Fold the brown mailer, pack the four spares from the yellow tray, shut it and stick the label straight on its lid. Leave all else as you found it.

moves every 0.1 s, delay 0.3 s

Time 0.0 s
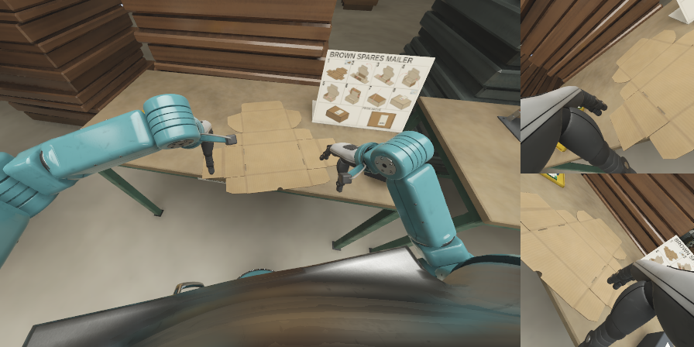C555 R556610329500600500480500598096t515488623i521606624m504606625e599602259 L466596334500600500520500402096t515512623i521394624m504394625e403560283 E490556

hold
B502501495
B505504481
B510508463
B514511449
B517512441
B517512441
B515511448
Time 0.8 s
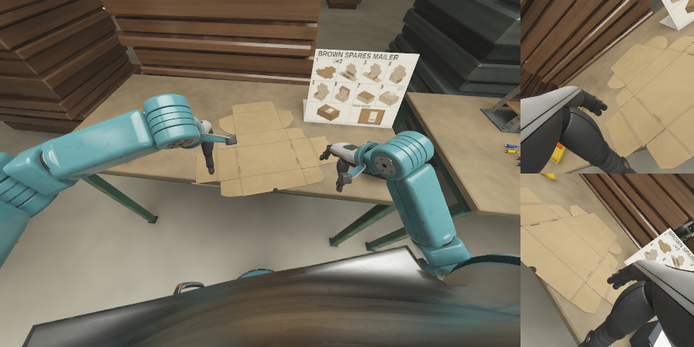C555 R556610329500600500480500598096t515488623i521606624m504606625e599602259 L466596334500600500520500402096t515512623i521394624m504394625e403560283 E490556

B511509460
B506505477
hold
hold
hold
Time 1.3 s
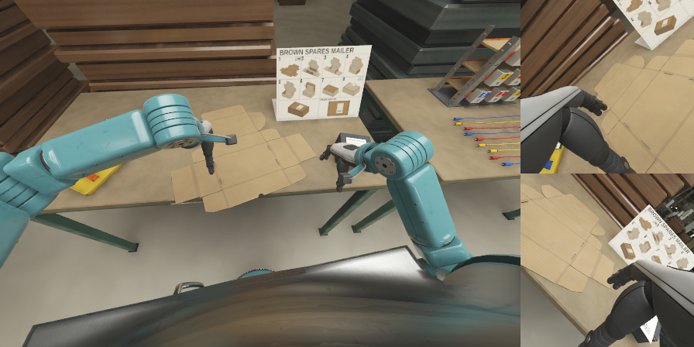C555 R556610329500600500480500598096t515488623i521606624m504606625e600602259 L466596333500600500520500402096t515512623i521394624m504394625e404560283 E490556

hold
hold
hold
R493500521499498499500 L483507508498497501500
R485500543499496498500 L465514516496494502500
R481500553499495497500 L456517520495493502500
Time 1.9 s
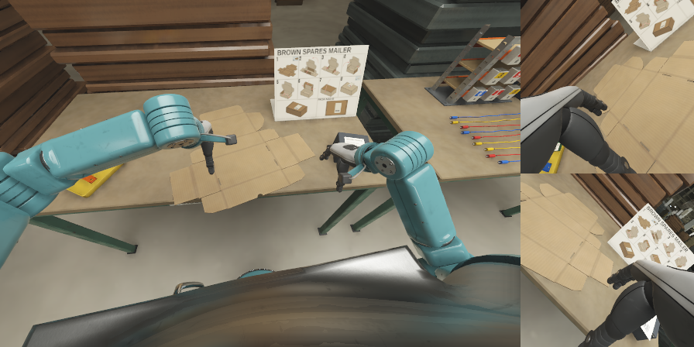C555 R556610329500600500480500598096t515488623i521606624m504606625e599602259 L466596334500600500520500402096t515512623i521394624m504394625e403560283 E490556

R482499552499495497500 L457517519496493502500
R483499551499495497500 L458516518496493503500
R483499551499495497500 L458516519496493503500
R482500552499495497500 L457516520496493502500e494497496
R482500552499495498500 L460515518496493502500e495496497
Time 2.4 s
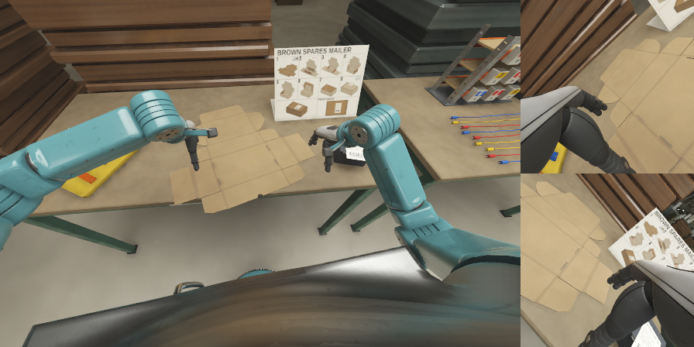C555 R548610351505600498473504596096t515488623i521606624m504606625e590598283 L448603341497600493530494405096t515512623i521394624m504394625e397561278 E490556

R482500552499495498500 L475509511
R482500552499495497500
R482500552499495497500
R483500548500495498500
R489500530
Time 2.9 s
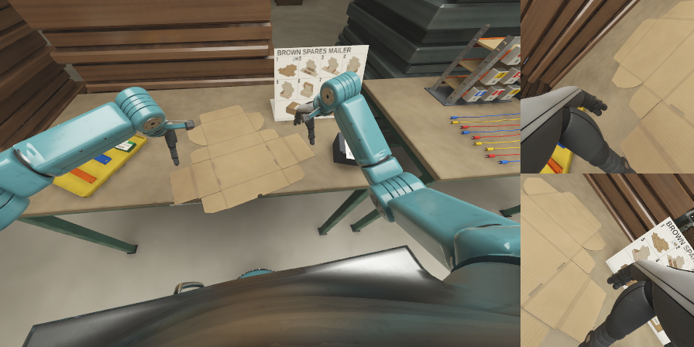C555 R539610378510599495465509593096t515488623i521606624m504606625e575586304 L430610349495599486540489409096t515512623i521394624m504394625e395560276 E490556

R496500511501499499500
hold
hold
hold
hold
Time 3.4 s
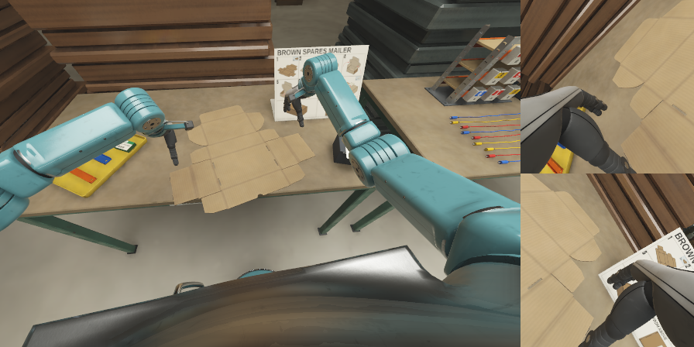C555 R533610394514599494460511591096t515488623i521606624m504606625e566576312 L430610349495599486540489409096t515512623i521394624m504394625e395560276 E490556

R500503500 L500502500e502507500
R500509500e498511500 L500509500e504523499
R499518500e498521501 L500518501e505537499
R499525500e499528501 L500525501e506544499
R500527501499500500500e499529501 L500527501e507544499
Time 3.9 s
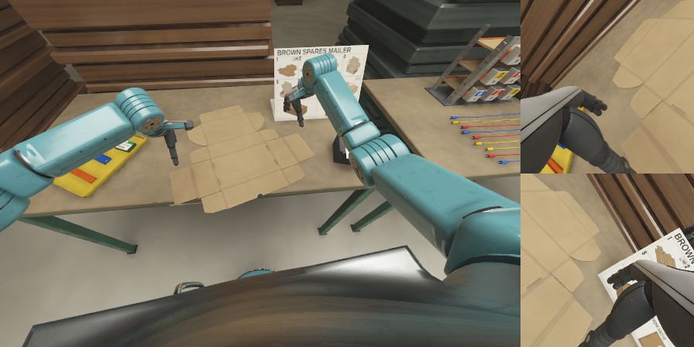C555 R533610394514599495460510591096t515488623i521606624m504606625e565577312 L430610349495599486540490409096t515512623i521394624m504394625e395564276 E490556

R500525500e500528502 L500525500e506540500
R500522500e501527502 L500522499e504536501
R500521500e501527502 L500520500e505535501
R500520500e501527502 L500520500e506536501
R500516500e502527503 L500517499e507536502
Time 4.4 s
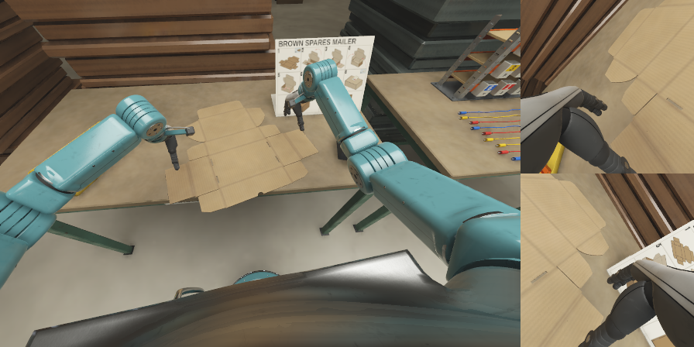C555 R534612391514599494460511591096t515488623i521606624m504606625e566581309 L430612345495599486540489409096t515512623i521394624m504394625e399575271 E490556

R500509500501500500500e502522503 L500510499e508532503
R500502500e501511502 Le508520501
Re500502500
hold
hold
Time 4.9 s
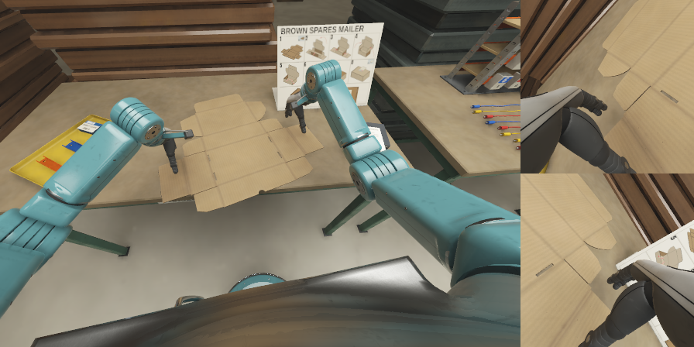C555 R535609386514599495460511591096t515488623i521606624m504606625e567582306 L431609341495599486540489409096t515512623i521394624m504394625e403581268 E490556

hold
R500515500500499500500 L500515500
R499528500 L500528500
R499528500 L500528500
R499519499 L501519500500500501500
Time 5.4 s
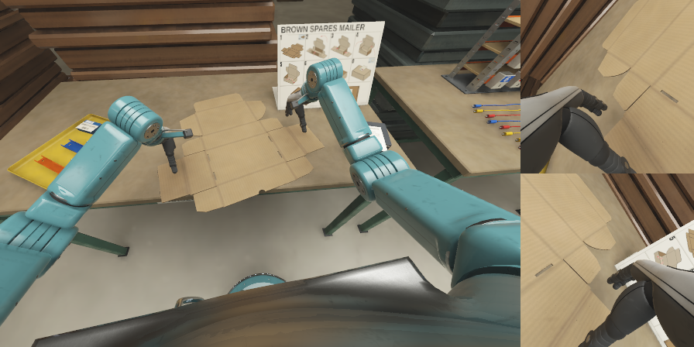C555 R535610387514599495460510591096t515488623i521606624m504606625e567582306 L431610341495599486540490409096t515512623i521394624m504394625e403582267 E490556

R497509492 L507509497
R494504486 L511504494
R488503484499501500500 L500503493
R482503483498502500500 L486503493499502499500
R480502476498504500500m501498501 L475503492499505499500m501503501
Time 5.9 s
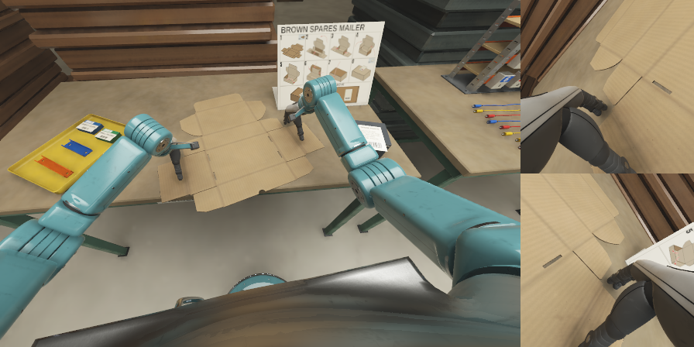C555 R534619385514599496460509591096t515488623i521606624m503608625e568587302 L433619341494599487540491409096t515512623i521394624m503392625e405585266 E490556

R483503468498506500500m501497501 L474503491498507499500m500503501
R495503460499508500500 L484503490498508500500
R508503457498509499500m502496501 L496503490498509500500
R518502460498509499500 L507503491498508500500m498503501
R522502466498508500500 L514503493498507499500m499504501
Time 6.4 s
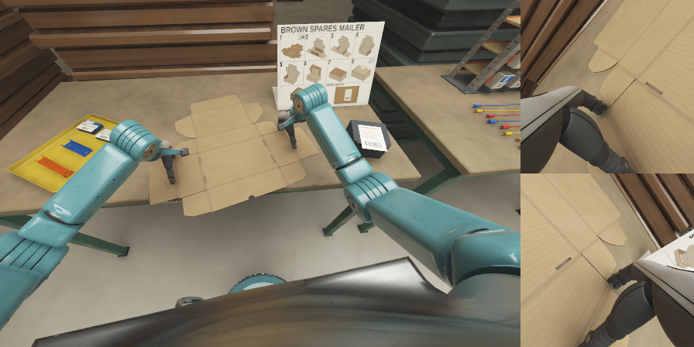C555 R526619372512599495466509594096t515488623i521606624m503608625e567595295 L425619337493599488533491406096t515512623i521394624m506393625e397584258 E490556

R519502475498506500500 L515503496498506499500m500505502
R513503484498504499500 L512503497498504499500
R507503492m499497501
Lm502504501
Ri500499501 Lm503503501
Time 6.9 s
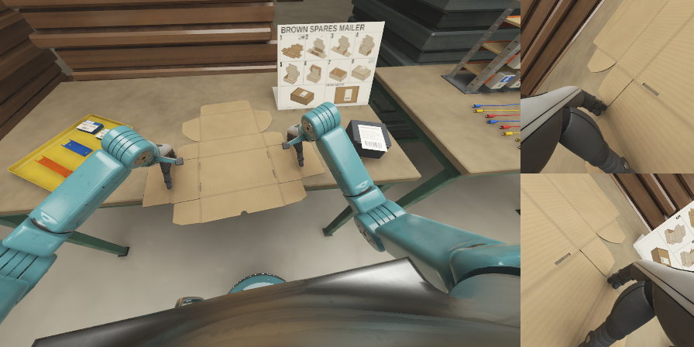C555 R534619356512599494479509597096t515488623i521606624m505606625e574602284 L429619334491599489521491403096t515512623i521394624m502393625e397584257 E490556

hold
Rm498497500 B499500499
Li501500500m502502500 B495502491
Ri501500500 Lm502502500 B489504479
Lm503502500 B487505475
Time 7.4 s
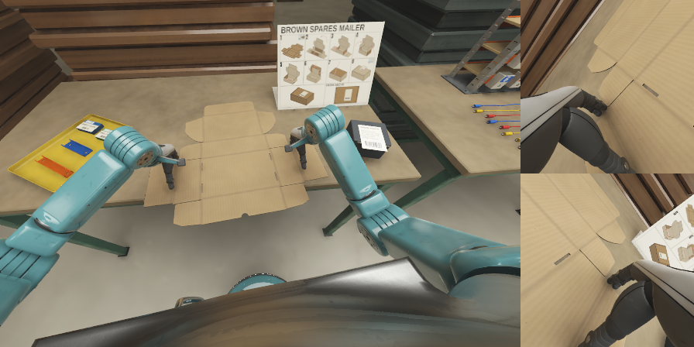C555 R535619354512599494480509598096t515488623i521605625m505606625e574602283 L430619334491599489520491402096t515512623i521394624m503394626e397584257 E490556

Ri501501500 B491504484
Rm500499501 Lm502501501
R500502501i500502499
Rm501500501 Li501501501m500500501
L501504499m500499500
